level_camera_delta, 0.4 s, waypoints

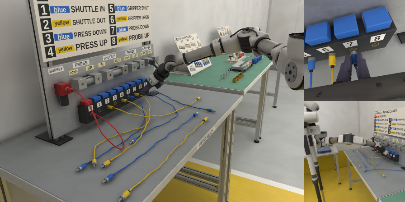R -48 404 1313, -59 71 38, 53 0 85, 13. Base. Camera 488, -1 33 94, 100 3 0

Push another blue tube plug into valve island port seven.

R489501508500500500487 B500500500
